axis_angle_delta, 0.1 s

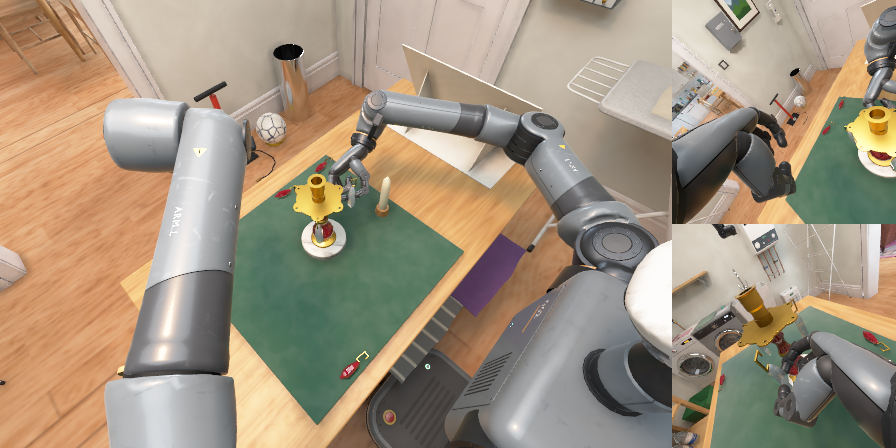R 547 -99 144, -74 46 -50, 60 78 -17, 5, tips 16 30 108, 25 59 110, 6 44 68, -13 41 60. L 642 131 347, 1 -1 -100, -87 50 -1, 10, tips 17 -28 108, 26 -65 109, 6 -44 75, -13 -40 66. Camera 240 243 762, 39 -37 -84, -72 -70 -3

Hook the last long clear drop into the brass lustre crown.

right position: 0.1 0.2 0.1; rotation: -0.69 0.08 -0.72 0.3; gripper: 0.0; thumb: 0.1 0.3 -0.1; index: 0.0 -0.3 -0.2; middle: 0.0 0.0 0.0; ring: 0.0 0.0 0.0
left position: 0.0 0.0 0.0; gripper: 1.1; thumb: 0.0 0.0 0.0; index: 0.0 0.0 0.0; middle: 0.0 0.0 -0.1; ring: 0.0 0.0 0.0
